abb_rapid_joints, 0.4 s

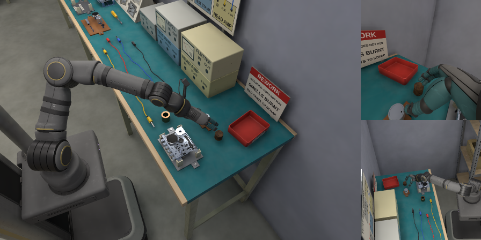R joints 115 -51 92 106 61 28 39, 596 -49 77, 56 20 -80, 36 -93 2, 55, tips 12 5 105, 18 73 105, 4 73 106. Torso joints 355. Base. Camera 312 -489 757, 22 56 -80, 93 -37 0
MoveAbsJ [115.4,-50.7,92.4,105.7,61.3,27.6,38.9], vmax, fine, tool0;
g_MoveTo 55.3;
Set_thumb [12.5,4.8,105.0];
Set_index [17.8,72.7,105.4];
Set_middle [3.5,72.8,105.7];
Set_torso [354.7];
Set_base [0.0,0.0,0.0];

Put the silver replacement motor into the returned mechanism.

MoveAbsJ [107.8,-52.1,88.8,109.7,60.2,28.7,43.0], vmax, fine, tool0;
g_MoveTo 55.7;
Set_thumb [12.6,4.6,104.9];
Set_index [17.7,72.4,105.3];
Set_middle [3.6,72.6,105.7];
